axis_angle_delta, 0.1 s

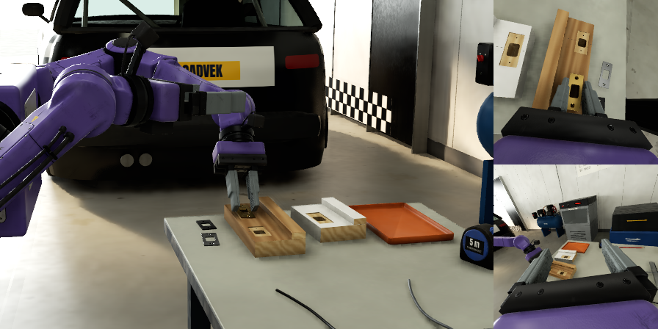R 411 -308 1148, 85 52 -7, 52 -85 1, 94. L 513 20 898, 2 -65 -76, -99 -10 6, 27. Camera 267 -1461 1316, 16 96 -22, 99 -16 1

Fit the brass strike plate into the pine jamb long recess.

right position: 0.0 0.0 0.0
left position: -0.1 -0.1 -0.1; rotation: 0.04 -1.00 0.00 2.6; gripper: 0.0
